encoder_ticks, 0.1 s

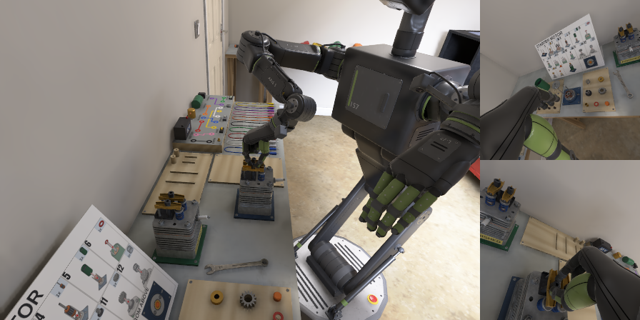R joints 102 14 -107 110 73 -103 142, 440 -67 177, 2 -1 -100, 67 -74 3, 2, tips 16 35 124, 16 59 126, 6 45 63, -10 43 56, -22 42 51. L joints 54 71 -16 123 76 -102 37, 405 344 339, 0 0 -100, -100 0 0, 96, tips 15 12 123, 21 -106 124, 4 -106 125, -13 -107 122, -28 -104 102. Torso joints 445. Base. Camera 780 530 652, -36 -74 -56, -90 43 2
3212,2209,827,3298,2875,876,3665,2,16,35,124,16,59,126,6,45,63,-10,43,56,-22,42,51,2665,2852,1872,3451,2911,886,2473,96,15,12,123,21,-106,124,4,-106,125,-13,-107,122,-28,-104,102,445,0,0,2048

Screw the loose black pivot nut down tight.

3217,2223,822,3322,2849,899,3625,2,14,33,124,17,60,126,6,45,63,-10,43,55,-22,42,51,2665,2852,1871,3451,2911,886,2473,96,15,12,123,21,-106,124,4,-106,125,-13,-107,122,-28,-104,102,445,0,0,2048
